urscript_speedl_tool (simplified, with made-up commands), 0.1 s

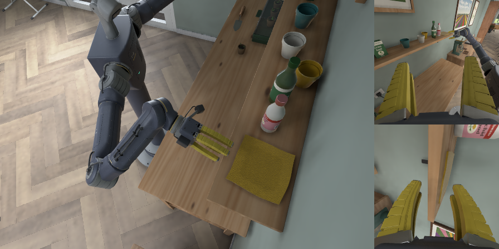R 56 675 259, 83 33 -44, 29 -94 -16, 69. L 30 514 1175, 24 14 -96, -96 -12 -26, 110. Camera 1260, -8 88 47, 100 9 0

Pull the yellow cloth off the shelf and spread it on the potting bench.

right: speedl(in_tool([0.015, -0.007, 0.121, -0.15, 0.00, -0.07]), a=5)
right: rq_move(97)
left: speedl(in_tool([0.000, 0.000, 0.000, 0.00, 0.00, 0.00]), a=5)
left: rq_move(0)
